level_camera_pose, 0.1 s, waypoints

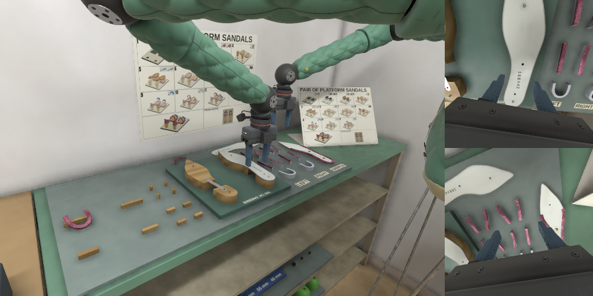R 258 308 1054, 0 100 0, 84 0 54, 78. L 131 358 787, 0 100 0, 87 0 50, 58. Camera 441, 2 37 93, 100 -4 0
R565577514500600500584500554078 L533590447500600500587500550058

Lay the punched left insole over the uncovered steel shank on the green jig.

R549577514500600500598500518060 L527578443500600500587500549058
